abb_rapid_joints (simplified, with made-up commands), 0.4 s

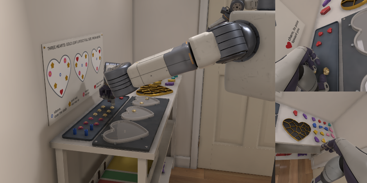R joints 9 118 -5 117 99 -48 30, 472 -409 295, 0 0 -100, 100 0 0, 96, tips 15 -12 123, 21 106 124, 4 106 125, -13 107 122, -28 104 102. L joints 64 29 -73 69 60 -49 13, 699 134 12, 0 0 -100, -89 46 0, 15, tips 17 -26 107, 17 -68 108, 6 -43 74, -10 -40 65, -22 -39 59. Torso joints 682. Base. Camera -324 968 456, 68 -68 -27, -70 -71 0
T_ROB_R: MoveAbsJ [8.6,118.0,-5.3,117.4,98.9,-47.6,30.0], v10, fine, tool0;
T_ROB_R: g_MoveTo 96.0;
T_ROB_R: Set_thumb [14.9,-12.0,123.1];
T_ROB_R: Set_index [21.1,105.6,124.2];
T_ROB_R: Set_middle [3.9,106.3,125.3];
T_ROB_R: Set_ring [-12.5,106.7,121.6];
T_ROB_R: Set_little [-28.1,104.4,102.2];
T_ROB_L: MoveAbsJ [63.8,28.9,-72.6,68.6,59.6,-49.0,12.7], v10, fine, tool0;
T_ROB_L: g_MoveTo 15.0;
T_ROB_L: Set_thumb [16.9,-25.5,106.7];
T_ROB_L: Set_index [17.1,-67.8,107.7];
T_ROB_L: Set_middle [6.3,-43.3,74.1];
T_ROB_L: Set_ring [-9.6,-40.3,65.5];
T_ROB_L: Set_little [-21.7,-39.0,59.3];
Set_torso [682.5];
Set_base [0.0,0.0,0.0];

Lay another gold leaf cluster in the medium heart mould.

T_ROB_L: MoveAbsJ [61.8,27.9,-72.9,66.7,58.6,-46.7,12.3], v80, fine, tool0;
T_ROB_L: g_MoveTo 15.1;
T_ROB_L: Set_thumb [16.8,-25.6,106.7];
T_ROB_L: Set_index [17.0,-67.7,107.6];
T_ROB_L: Set_middle [6.3,-43.4,73.7];
T_ROB_L: Set_ring [-9.6,-40.4,64.8];
T_ROB_L: Set_little [-21.5,-38.9,59.3];
Set_base [-0.2,-0.1,0.0];
